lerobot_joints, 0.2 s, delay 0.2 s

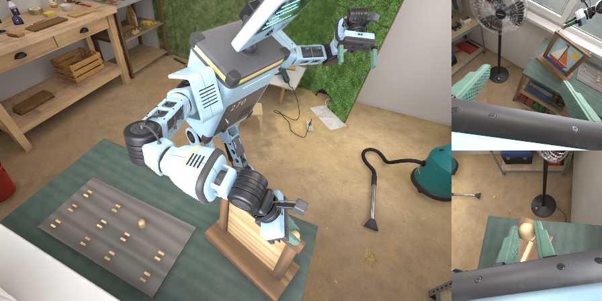R joints -47 116 74 83 -67 56 -23, 620 -390 342, 51 39 -77, 61 -80 0, 24. L joints 88 66 -17 124 -74 77 11, 419 243 526, 54 -69 -48, -77 -64 5, 110. Torso joints 447. Base. Camera 688 -727 930, -48 51 -71, 70 71 3
{"right_j1.pos": -47.5, "right_j2.pos": 116.0, "right_j3.pos": 74.1, "right_j4.pos": 83.4, "right_j5.pos": -67.3, "right_j6.pos": 56.3, "right_j7.pos": -22.8, "right_grip.pos": 22, "left_j1.pos": 88.0, "left_j2.pos": 66.0, "left_j3.pos": -16.6, "left_j4.pos": 124.0, "left_j5.pos": -74.1, "left_j6.pos": 76.5, "left_j7.pos": 10.8, "left_grip.pos": 100, "t1.pos": 447.4, "forward.pos": 0.0, "left.pos": 0.0, "turn_left.pos": 0.0}

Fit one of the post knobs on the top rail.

{"right_j1.pos": -48.9, "right_j2.pos": 118.0, "right_j3.pos": 73.3, "right_j4.pos": 82.9, "right_j5.pos": -67.0, "right_j6.pos": 53.2, "right_j7.pos": -22.0, "right_grip.pos": 0, "left_j1.pos": 88.0, "left_j2.pos": 66.1, "left_j3.pos": -16.5, "left_j4.pos": 124.0, "left_j5.pos": -74.1, "left_j6.pos": 76.5, "left_j7.pos": 10.7, "left_grip.pos": 100, "t1.pos": 447.4, "forward.pos": 0.0, "left.pos": 0.1, "turn_left.pos": 0.0}
